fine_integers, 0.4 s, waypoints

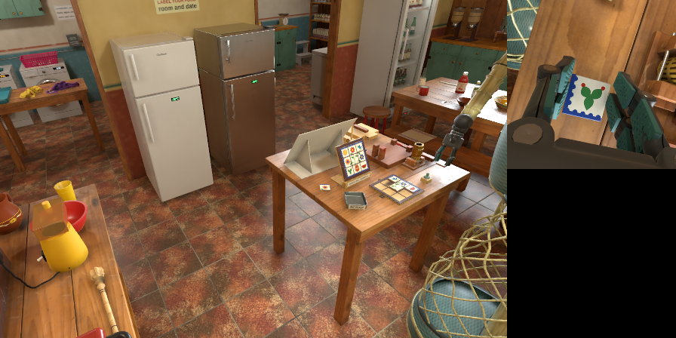R 456 -261 68, 4 39 -92, 100 -8 1, 51. Base. Camera -76 1477 1001, 68 -51 -53, -62 -78 -5
45632,-26071,6787,-20891,-19244,-4399,5079,0,0,0

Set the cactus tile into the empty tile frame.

45681,-24625,8184,-19015,-20798,-3982,4109,-7,0,-11
